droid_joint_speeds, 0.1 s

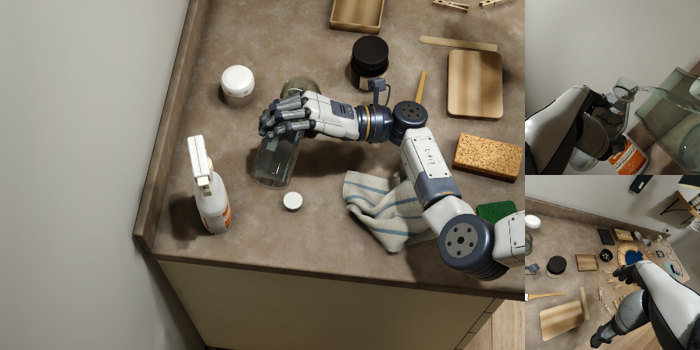R joints 112 15 -78 93 -105 98 -104, 456 25 343, 0 0 -100, 100 0 0, 96, tips 15 -12 123, 21 106 124, 4 106 125, -13 107 122, -28 104 102. L joints 33 37 -48 75 -52 -83 88, 557 418 114, 38 81 -44, -42 -27 -86, 33, tips 17 -21 123, 21 -68 125, 4 -70 125, -12 -77 122, -28 -79 109. Torso joints 619. Camera 58 736 1080, 41 -23 -88, -60 -80 -7

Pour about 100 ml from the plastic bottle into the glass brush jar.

[0.00, 0.00, 0.00, 0.00, 0.00, 0.00, 0.00, 0.00, 0.000, 0.000, 0.000, 0.000, 0.000, 0.000, 0.000, 0.000, 0.000, 0.000, 0.000, 0.000, 0.000, 0.000, 0.000, -0.01, 0.01, 0.00, 0.03, 0.00, -0.01, -0.01, 0.81, 0.000, 0.000, 0.000, 0.000, 0.000, 0.000, 0.000, 0.000, 0.000, 0.000, 0.000, 0.000, 0.000, 0.000, 0.000, 0.000]
